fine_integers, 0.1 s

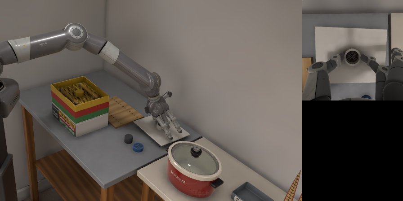R 305 -753 49, 16 -31 -94, -81 -59 5, 45, tips 0 -36 175, 30 114 166, 0 33 178, -30 114 165. Base. Camera -1216 -614 1085, 86 -4 -51, 1 -99 10
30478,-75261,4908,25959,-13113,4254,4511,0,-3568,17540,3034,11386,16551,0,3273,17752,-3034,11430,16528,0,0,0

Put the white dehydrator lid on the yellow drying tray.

30504,-75173,7324,25948,-13103,4244,3034,0,-982,16648,3034,10589,17050,0,-691,16165,-3034,10633,17025,0,0,1
